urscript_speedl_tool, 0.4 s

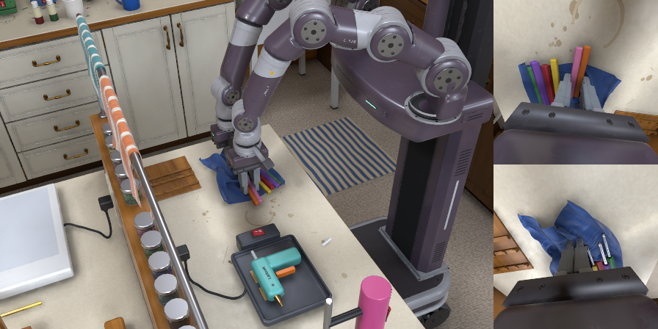R -81 962 1158, 1 100 -5, 93 1 38, 6. L -35 962 1056, 0 100 0, -93 0 -38, 21. Base. Camera 1780, -3 64 77, 100 4 0

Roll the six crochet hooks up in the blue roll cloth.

speedl(in_tool([-0.001, 0.001, 0.025, 0.00, 0.00, 0.00]), a=5) # right
rq_move(234) # right
speedl(in_tool([0.000, 0.000, 0.000, 0.00, 0.00, 0.00]), a=5) # left
rq_move(213) # left
set_base([0.000, 0.000, 0.000])
